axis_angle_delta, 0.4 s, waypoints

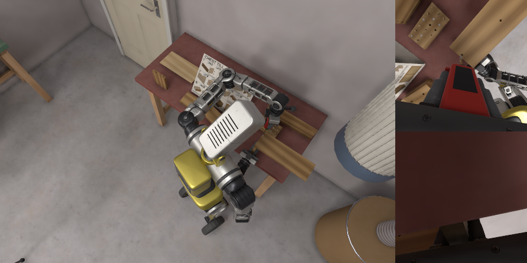R 410 14 74, 92 32 24, -33 94 1, 18. L 424 17 352, 0 0 -100, -66 -75 0, 42. Base. Camera -224 -326 1580, 22 37 -90, 84 -54 -2

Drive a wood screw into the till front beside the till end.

right position: 0.0 0.0 0.1; rotation: -0.86 -0.52 0.01 1.5; gripper: 0.0
left position: -0.2 -0.1 -0.1; rotation: -0.43 -0.26 0.86 0.5; gripper: 3.2
base: 0.0 0.0 0.0
